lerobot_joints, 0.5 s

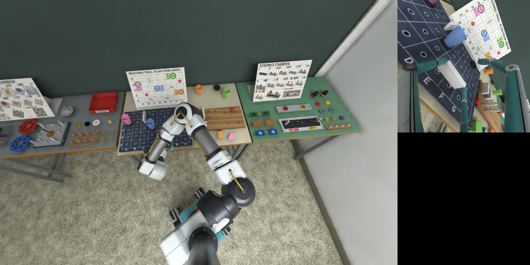R joints 100 8 -125 111 -142 108 20, 588 -114 99, 80 -47 -36, -29 -84 46, 91, tips 0 -54 199, 41 24 199, -46 28 200. Torso joints 344. Base. Head -36 62. Camera 66 -42 1030, 38 -27 -89, -59 -81 0
{"j1.pos": 100.4, "j2.pos": 8.4, "j3.pos": -124.8, "j4.pos": 110.8, "j5.pos": -141.8, "j6.pos": 108.4, "j7.pos": 20.0, "grip.pos": 52, "thumb_x.pos": 0.0, "thumb_y.pos": -54.3, "thumb_z.pos": 199.3, "index_x.pos": 41.0, "index_y.pos": 23.8, "index_z.pos": 199.3, "middle_x.pos": -45.6, "middle_y.pos": 28.4, "middle_z.pos": 199.5, "t1.pos": 343.8, "forward.pos": 0.0, "left.pos": 0.0, "turn_left.pos": 0.0, "pan.pos": -36.1, "tilt.pos": 62.1}

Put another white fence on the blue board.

{"j1.pos": 101.0, "j2.pos": 8.8, "j3.pos": -125.3, "j4.pos": 109.8, "j5.pos": -139.9, "j6.pos": 105.3, "j7.pos": 20.7, "grip.pos": 48, "thumb_x.pos": 0.0, "thumb_y.pos": -50.0, "thumb_z.pos": 199.4, "index_x.pos": 42.3, "index_y.pos": 24.2, "index_z.pos": 199.3, "middle_x.pos": -42.6, "middle_y.pos": 20.8, "middle_z.pos": 199.5, "t1.pos": 345.5, "forward.pos": 0.0, "left.pos": 0.2, "turn_left.pos": 0.0, "pan.pos": -36.0, "tilt.pos": 62.1}
